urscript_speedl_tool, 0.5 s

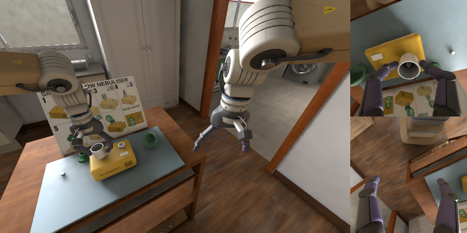R 137 308 269, 0 100 0, -100 0 1, 126, tips 0 -74 146, 0 74 147. L -286 395 332, 0 100 0, -97 0 -26, 45, tips 0 32 145, 0 -30 146. Base. Camera 511, 0 58 82, 100 0 0

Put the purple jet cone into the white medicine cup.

speedl(in_tool([0.000, 0.000, 0.000, 0.00, 0.00, 0.00]), a=5) # right
rq_move(0) # right
set_thumb([0.000, 0.000, 0.000]) # right
set_index([0.000, 0.000, 0.000]) # right
speedl(in_tool([-0.025, 0.005, -0.073, 0.00, -0.05, 0.00]), a=5) # left
rq_move(140) # left
set_thumb([0.000, 0.010, 0.000]) # left
set_index([0.000, -0.012, 0.000]) # left
set_base([0.000, 0.000, 0.000])
